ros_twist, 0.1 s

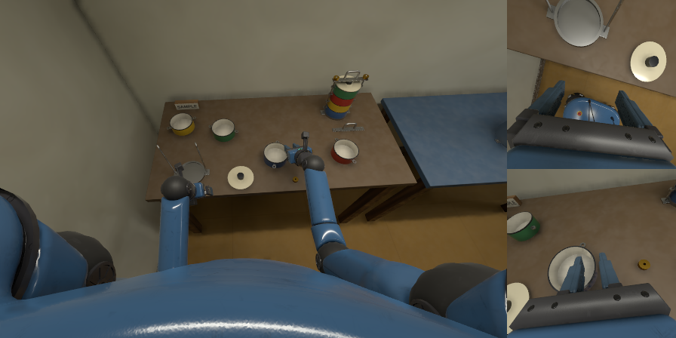R 660 -120 852, 76 26 -59, 32 -95 0, 30. L 396 246 867, 32 1 -95, 24 -97 7, 94. Base. Camera 96 5 1617, 50 4 -87, 7 -100 0

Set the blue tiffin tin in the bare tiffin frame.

right_twist: {linear: {x: 0.029, y: 0.002, z: -0.060}, angular: {x: 0.00, y: 0.00, z: 0.00}}
right_gripper: {position: 0.030}
left_twist: {linear: {x: 0.000, y: 0.000, z: 0.000}, angular: {x: 0.00, y: 0.00, z: 0.00}}
left_gripper: {position: 0.094}
cmd_vel: {linear: {x: 0.000, y: 0.000}, angular: {z: 0.00}}
